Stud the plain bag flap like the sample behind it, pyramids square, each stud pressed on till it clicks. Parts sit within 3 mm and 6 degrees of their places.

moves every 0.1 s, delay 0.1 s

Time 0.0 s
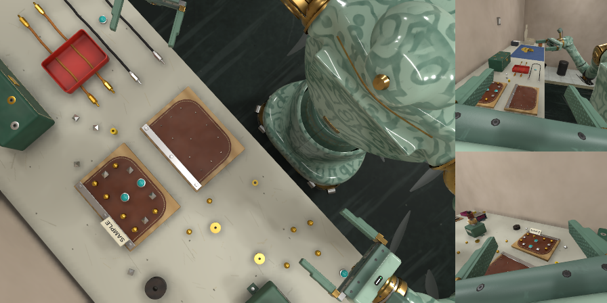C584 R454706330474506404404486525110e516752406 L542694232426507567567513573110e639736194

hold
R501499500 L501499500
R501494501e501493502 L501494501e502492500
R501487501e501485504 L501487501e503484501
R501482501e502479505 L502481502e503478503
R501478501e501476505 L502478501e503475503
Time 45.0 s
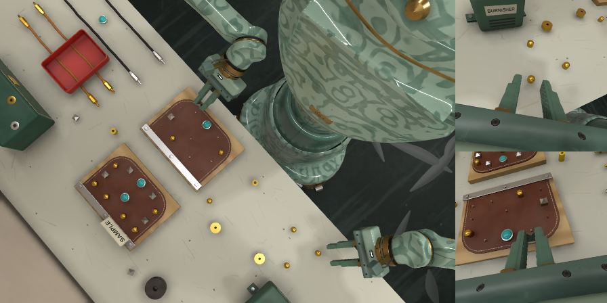C584 R479767307443564449433500575013e462700379 L563769213425565485481500598030e657684218

hold
R494506494
R488510488 L498502500
R489510489 L490509500500499501500
R496507495 L483516499
R499505499 L484518500
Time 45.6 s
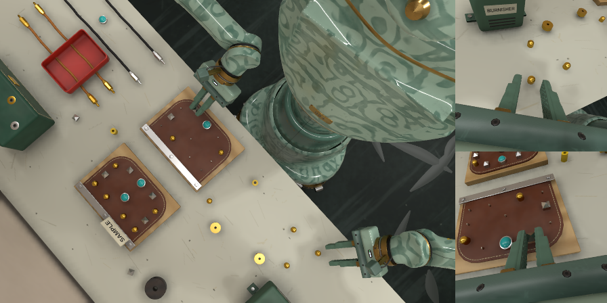C584 R475771303443564449433500575013e462701376 L560772213425564485480500598030e654688218

R500505500 L490515500
R500505500 L496511500
R500505500 L498507500
L499504499
hold
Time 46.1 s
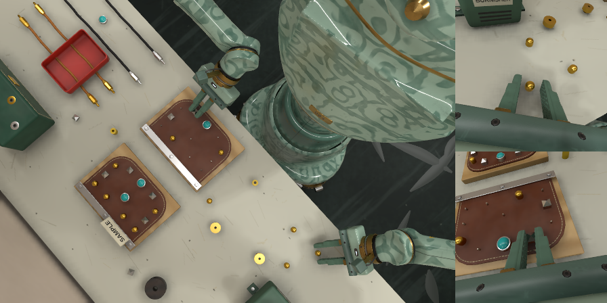C584 R475773303443564449433500575013e462702376 L556778213425564485480500598030e650693219

hold
L500500500500500500470
hold
hold
hold
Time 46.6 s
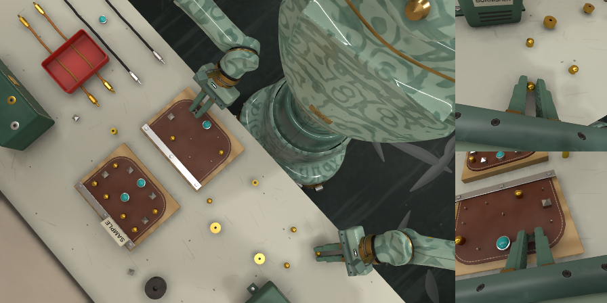C584 R475773303443564449433500575013e462702376 L556778213425564485480500598014e650693218

L501500501
L501494501
L500489500
L500492500
L500497500
hold
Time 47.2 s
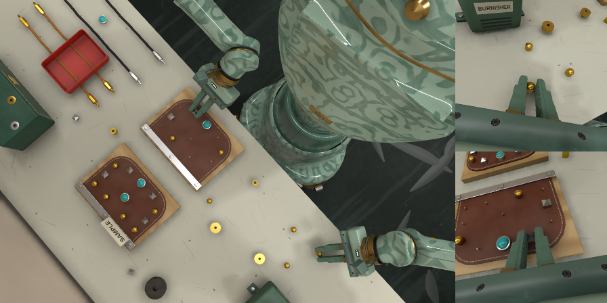C584 R475773303443564449433500575013e462702376 L556774213425564485480500598014e651690217

hold
R501507500
R501510501
R501506501
R501501501501500498510 L499501500
R501500501501500498508
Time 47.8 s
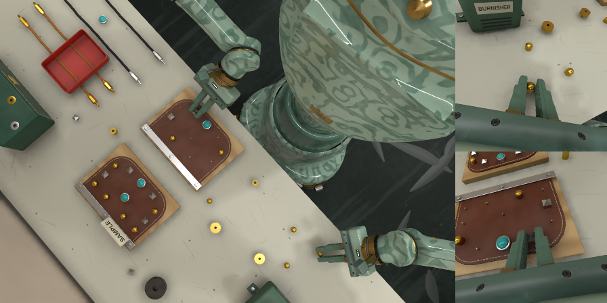C584 R475773303442563448433500575013e462702376 L556774213425564485480500598014e651690217

hold
hold
R500499500
R498494499
R498489498
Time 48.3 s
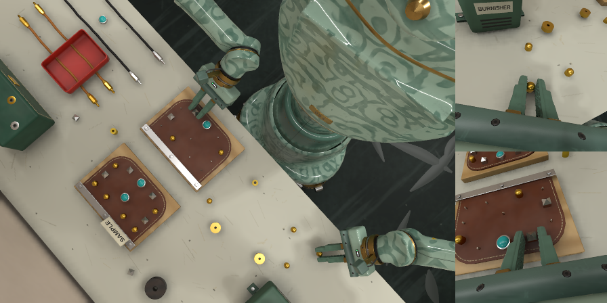C584 R475772303443564449433500575021e462702376 L556774213425564485480500598014e651690217

R499490499
R499494500
hold
hold
R500501500500500500488
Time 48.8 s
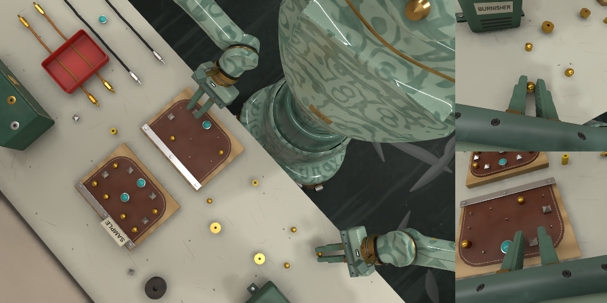C584 R475769303443564449433500575021e461700377 L556774213425564485480500598014e651690217

hold
hold
hold
R501501500 L499498501
R501505500 L493486505499501500500
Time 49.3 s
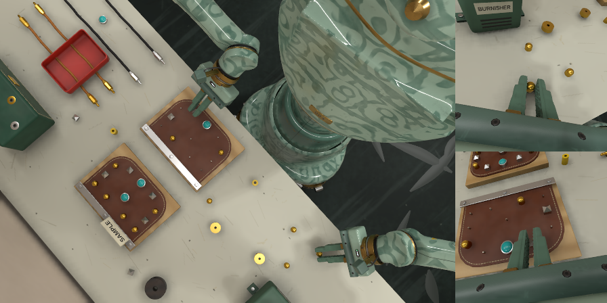C584 R475769302443564449433500575009e461700377 L556774213425564485480500598014e651690217

R500510500 L485475511
R500513500 L474478521500502500500
R500514501 L464487529501503500500
R500516501501500499497 L458495533500503500500
R500515501501500498497 L457500533500503500500
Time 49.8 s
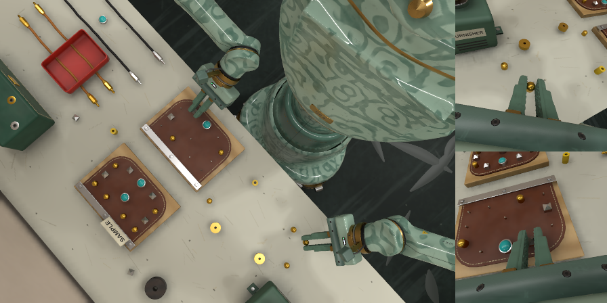C584 R475771302441562448434500575011e462702376 L542765225424564487484500599014e641691212

R500511501 L457501533500503500500
R500504501502500497510 L456501533500503499500e457520498
R500496501 L457500533500503499500e455519501
R498482500 L458500534500503500500e455518506
R493477509501501499500 L459500534
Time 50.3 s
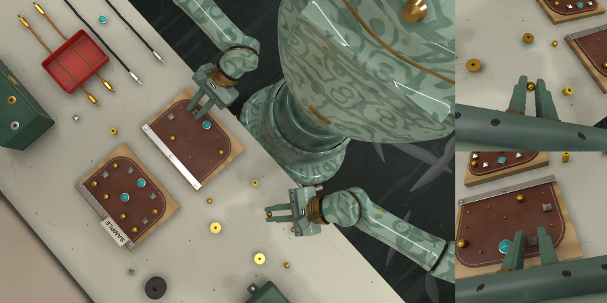C584 R474769302443564449434500575021e461701377 L519765242424564491489500599014e619702213

R485478518501502500500 L459500534500502500500
R475486530500504500500e489468521 L458500534500503500500
R468495538499506500505 L458500533500503500500
R465499541500506500500 L459500533500503500500
R465501542500506500504 L459500533500503500500
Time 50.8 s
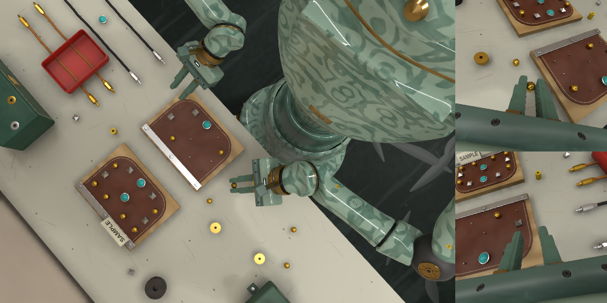C584 R463762316440564453439501579026e457688386 L499765258423564495493500600014e600708219

R465501542500506500500 L460502533500503500500
R464501543500507500504 L462503531500503500500
R464501542501507500500 L469507526
R464501542501506500504 L478509519
R465500542500506500500 L489507510
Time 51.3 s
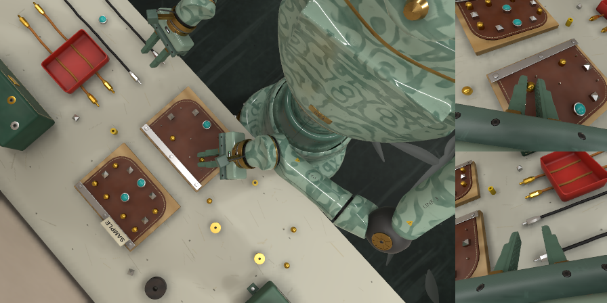C584 R442762341434564461449500586038e457667398 L479767275423564498498501600014e577711234

R466500542500506500500
R465501541500507500500
R465502541501507500500
R466505540501506501500
R469509538500506501500
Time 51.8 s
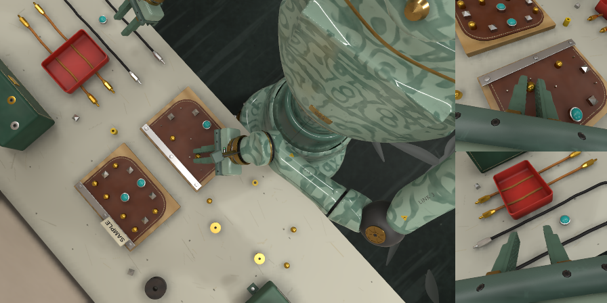C584 R424763363430564469459500591038e459658401 L478768275423564498498501600014e576711235

R475514530500504500500
R483516521500503500500
R492512511
R498505504
hold
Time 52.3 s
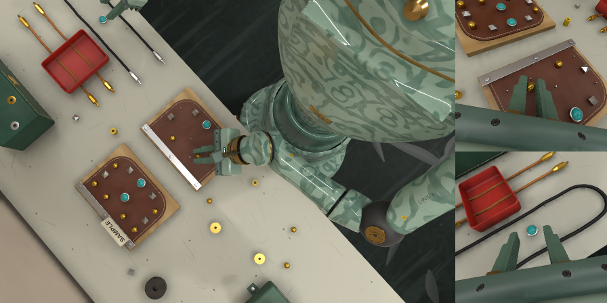C584 R416768372429564471463501593038e458662401 L478768275423564498498501600014e576711235

hold
hold
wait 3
L490506500
R499502499 L481510500
R492510495501500500500 L484509500
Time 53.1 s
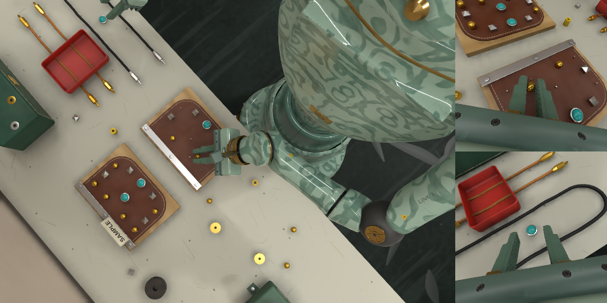C584 R416768372429564472463500593038e458662400 L475769275423564498498501600014e573711238

R485518492 L493507500
R487519492 L499506500
R492515495 L500505501
R496510498 L500504501
R498507500 L500504500
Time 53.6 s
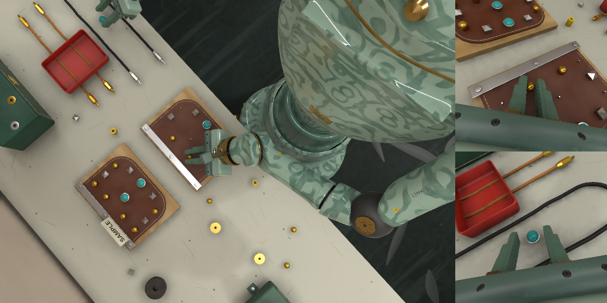C584 R410776369429564472463500593038e457670397 L472772276423564498498501600014e571711240

hold
R500502500 L500502500
hold
R500501500500500499462
hold
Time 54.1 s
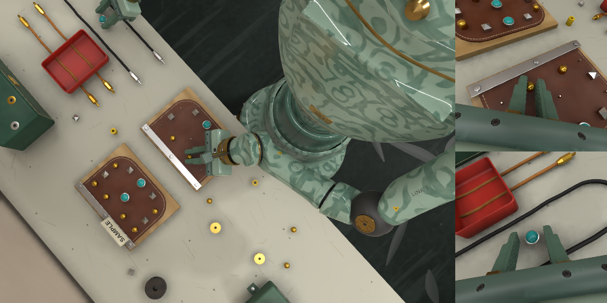C584 R410777369429565472463500593026e457671397 L472773276423564498498501600014e571711240

R500500500500500500500
hold
R500499500
R500494500
R500489500
R500491500
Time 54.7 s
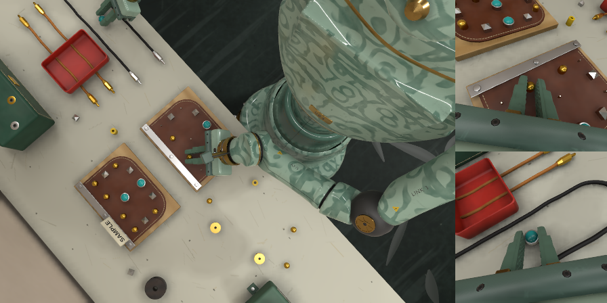C584 R410775369429565472464500593021e457668398 L472773276423564498498501600014e571711240

R500497500
hold
hold
hold
L500502500500500500510
L500502500500500500507
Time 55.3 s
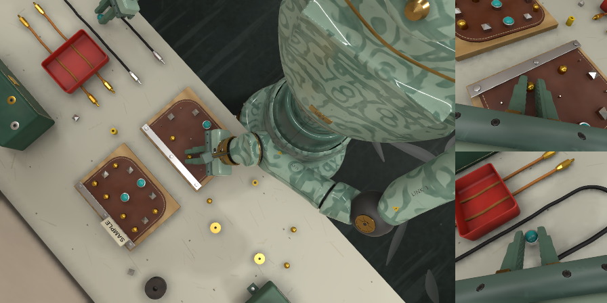C584 R410773369429565472463500593021e457667398 L472773276423564498498501600024e571712240

hold
hold
L501499500
L501493500
L501488500
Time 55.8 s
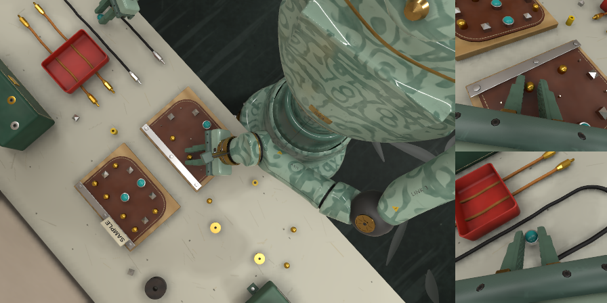C584 R410773369429565472463500593021e457667398 L472772276423564498498501600021e571711240

L501489500
L501494500
hold
hold
L500501500500500500486
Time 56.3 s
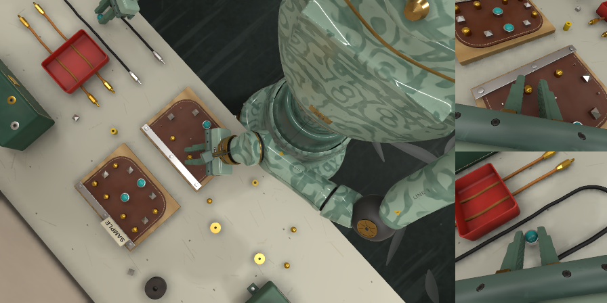C584 R410773369429565472463500593021e457667398 L472769276423564498498501600021e571710238

hold
hold
hold
R501498499
R507486494 L501505500
R514475486500498500500 L501509500
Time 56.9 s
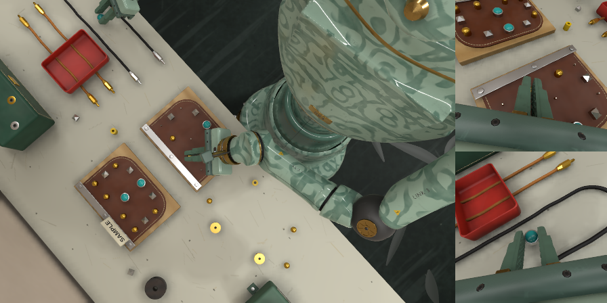C584 R411771368429565472464500593021e458665399 L472770276423564498498501600004e571710239

R526478476500497500500 L501511500
R536488468500496500500 L501512500
R540497464500495500500 L501514499
R540501463499494500500 L501514499501500498500
R540502463499494500500 L501509499
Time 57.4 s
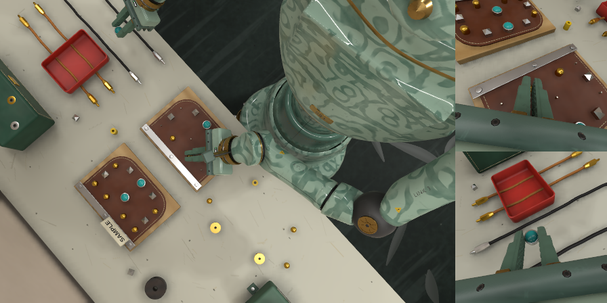C584 R429764352431565467456499590021e458663399 L472771276422562498498501600005e572711240

R540501463500495500500 L501503499
R540501463500495500500e497523488 L501496499
R541500464499495500500 L502489499500500498504
R541500464499495500500 L508479494
R543501465500495500500 L516475487500500500522
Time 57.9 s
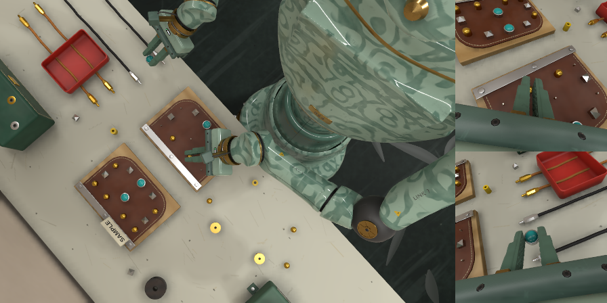C584 R450765333434564461449500586021e457676394 L474766275423564498498500600007e573709236

R542501463500495500500 L527478478
R542500463500495500500 L535485471500500500512
R542500464500495500500 L538489468
R541501464499495500500e510538475 L537490469
R540501463499495500500e512538472 L532492474
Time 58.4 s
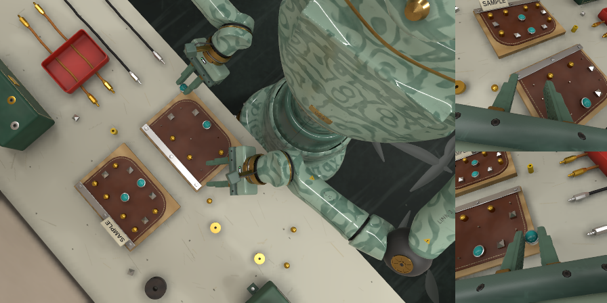C584 R472765314438564455441500581021e460695383 L491757261423564498498500600040e589704219

R537502462500495500500e514535471 L525495479
R522504459500495500500 L514497488
R504507458500495500500 L505499496
R489508465
R483507475500498500500
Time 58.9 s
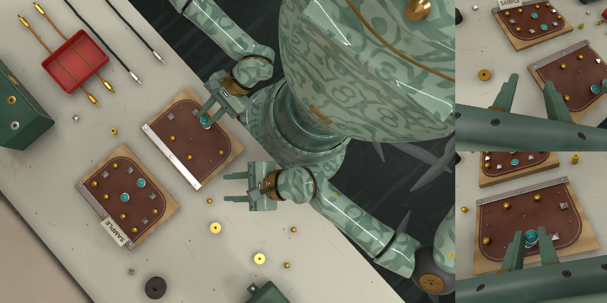C584 R480767293441564451435499576021e464707368 L498756255423564498498500600040e596702215

R488504487
hold
hold
R500501501
R498502499
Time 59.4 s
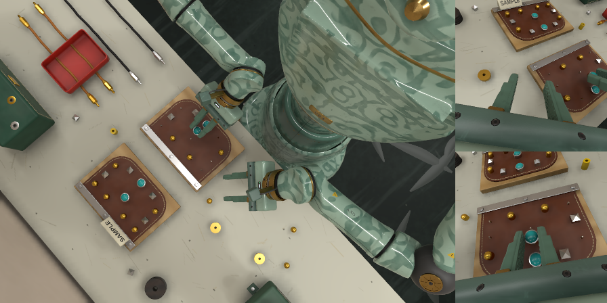C584 R477768290442564450434499575021e463706367 L498756255423564498498500600040e596702215

R492505493
R486509486
R489509488
R495507494
R500505499
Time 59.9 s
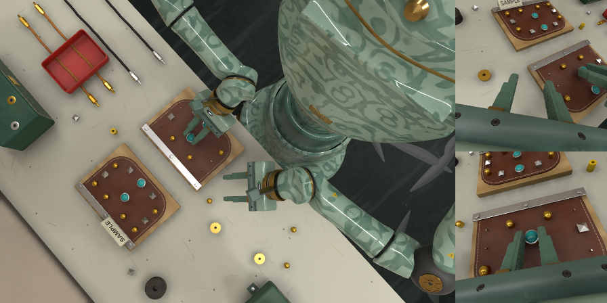C584 R472771285442564450434499575021e462706363 L497756255423564498498500600040e596702215

R500504500
R500505500
R500505500
R500504501
hold
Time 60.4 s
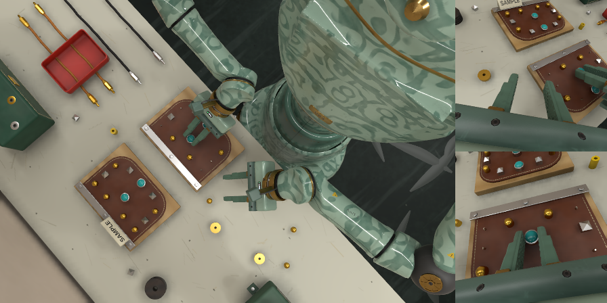C584 R472772285442564450434499575021e462707363 L498756255423564498498500600040e596702215

hold
R500502501500500499510
R500502501500500499508
hold
hold
R500497500
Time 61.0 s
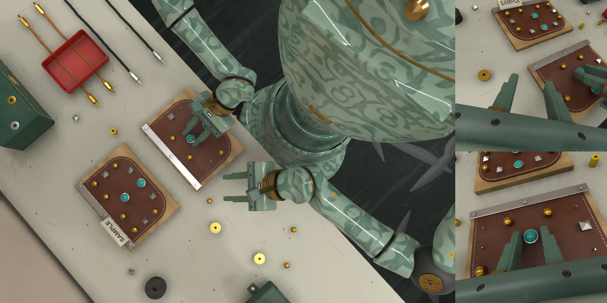C584 R472773285442564450434500575029e462706363 L497756255423564498498500600040e596702215

R500490500
R501488500
R501492501
R500497500
R500499500
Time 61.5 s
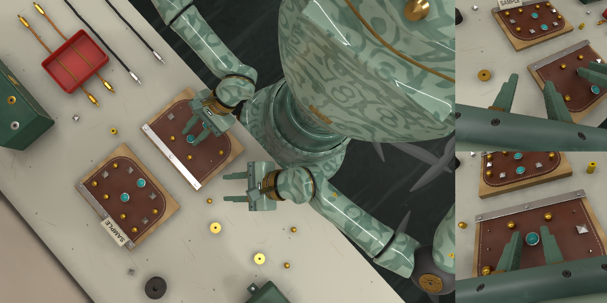C584 R472769286442564450434500575029e461705364 L497756255423564498498500600040e596702215

R500500500
Re498498497
R500501500500500500480
hold
hold
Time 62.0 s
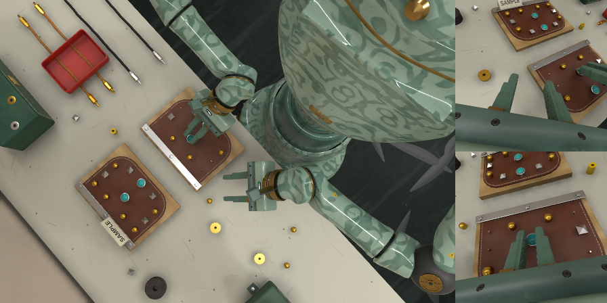C584 R472769285442564450434500575009e461705363 L497756255423564498498500600040e596702215

hold
R500503500
R500507500
R500510501
R501511501
R501513501
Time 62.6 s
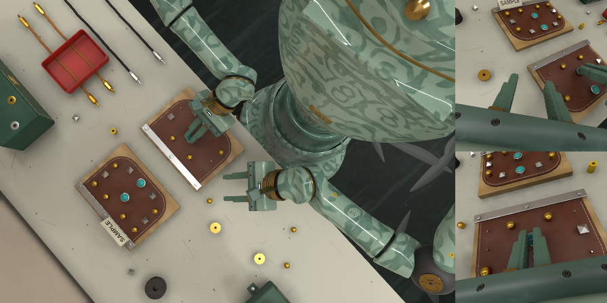C584 R472770285442563449434500575009e461705363 L498755255423564498498500600040e596702215

R500514501
R500512501
R500507501
R500500501
R500494501
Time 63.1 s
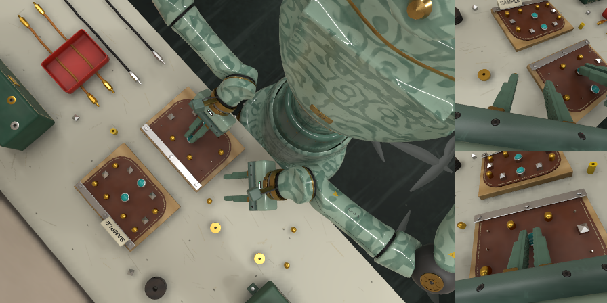C584 R472770285442563449434500575009e461706364 L498756255423564498498500600040e596702215

R500484500501500500522
R500475500
R500472500500500500530
R500474500
R500481500
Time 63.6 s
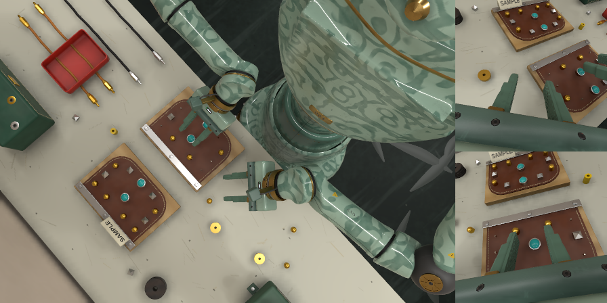C584 R472759285442564450434500575040e459702366 L497756255423564498498500600040e596702215

hold
hold
R500501500
hold
B502497502
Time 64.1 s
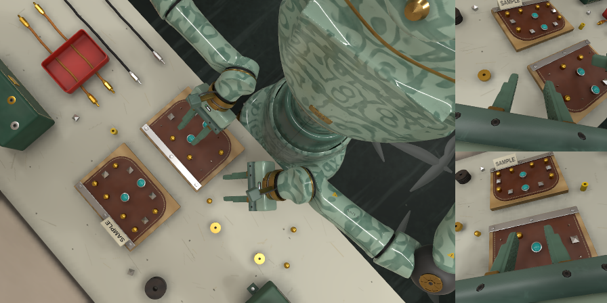C584 R472756285442564450434500575040e459702366 L497756255423564498498500600040e596702215

B506489509
B513478519
B520468528
B525460535
B529454540
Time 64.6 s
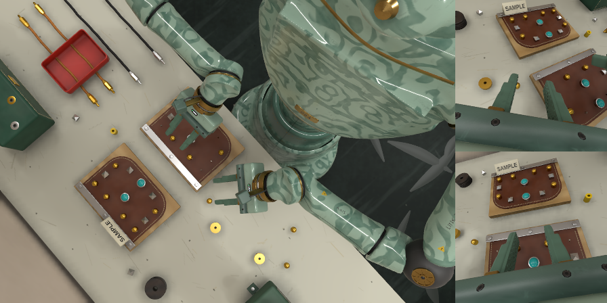C584 R461756280446564445429500570040e441702360 L488756251424564492490500600040e590702219

B530452542
B529453541
B526457538
B522464532
B517474523
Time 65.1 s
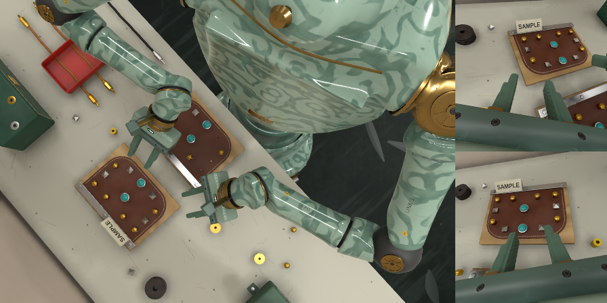C584 R440756267455564438419500559040e410702343 L471756243426564481476500597040e577702225

B510485513
hold
hold
hold
hold
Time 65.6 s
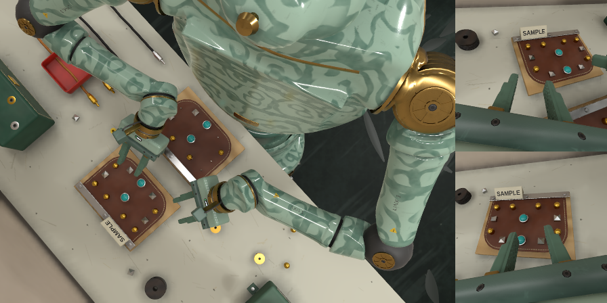C584 R438755265456564437418500557040e405702340 L469756241426564480474500596040e575702226

hold
hold
hold
R502496485501499500500 L519507504500503500497
R500494468502498499497 L534515506500507500500
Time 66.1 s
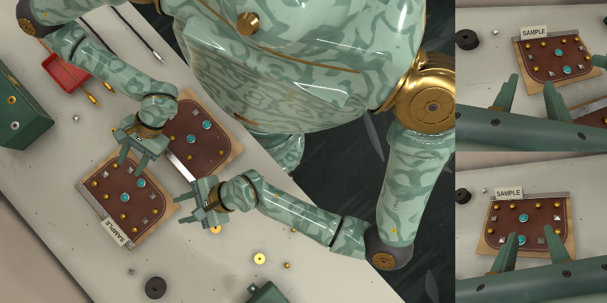C584 R437755263456564437418500557040e405702339 L471757242426564481475501597037e577702226

R500494456504496498500 L545522508500512501493
R501496452505494497500 L546524509500514501500
R500499451506493497500 L539524509500513500500
R500503451506493497500 L529521507501510500500
R500507450506493497495 L517513503
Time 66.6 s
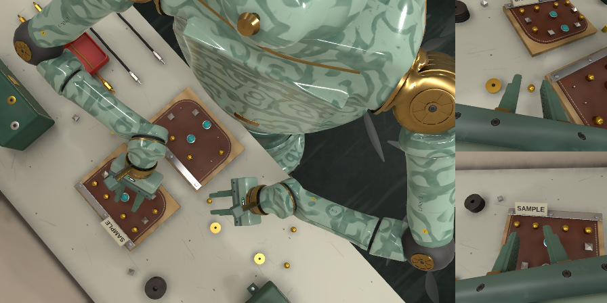C584 R436754238465572440413499549037e406700321 L491768246423564497496500600030e595699226

R500509450506493497493 L507505501500502500500
R500510452506493497500
R500513453506493497500
R500518456505493497500
R501521460505494497500
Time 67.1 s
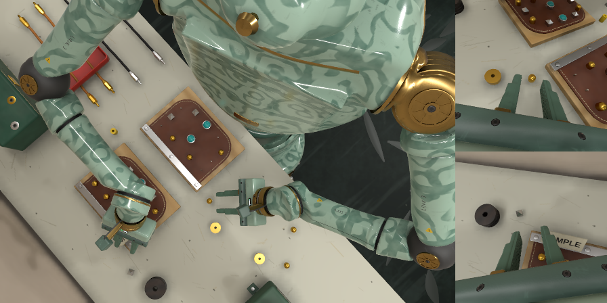C584 R435761212477580445407499537030e413696302 L493769246423564498498500600030e595698227

R501522469504495498500
R501519478503497499500
R501512489501498499500
R501504497
hold
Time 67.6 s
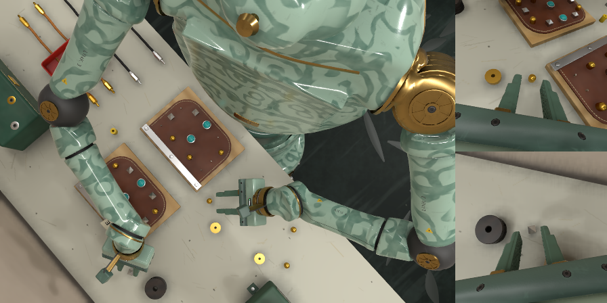C584 R435768201482583447405500532030e421696293 L493769246423564498498500600030e595698227

hold
hold
hold
R501500502 L502500501
R502500502
L502500500
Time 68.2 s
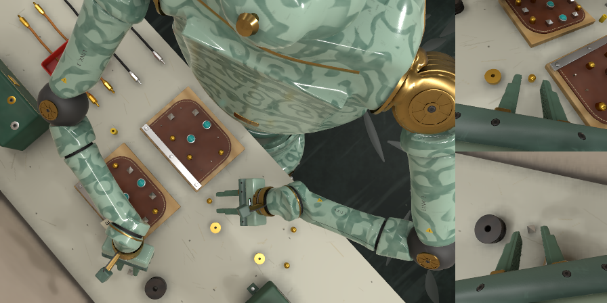C584 R435769202482583447405500532030e421696294 L493769246423564498498500600030e596698227

hold
hold
hold
L495505502
L489510503
L486512504
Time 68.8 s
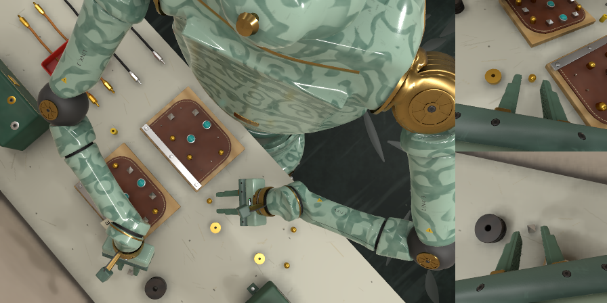C584 R435769202482583447405500532030e421696294 L492770246423564498498500600030e595699227

L488512503
L491513502500499499500
L494513501
L496510500500500500500
L499506499
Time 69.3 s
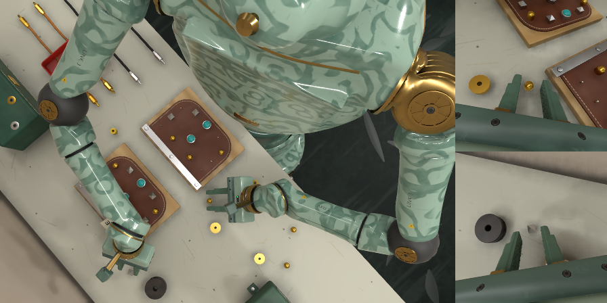C584 R435769202482583447405500532030e421696293 L485777247424565498497500600030e587705229

L500503500
L501501501
hold
L501501501500500500470
hold
hold
